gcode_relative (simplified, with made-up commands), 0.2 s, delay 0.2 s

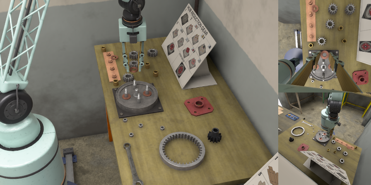R 306 -532 931, 2 -1 -100, -14 -99 0, 41. Camera -1043 -289 1938, 74 -15 -65, -21 -98 -1

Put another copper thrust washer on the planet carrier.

G91 G1 X-9.5 Y1.2 Z-11.0 A0.0 B0.0 C0.5 S39.5
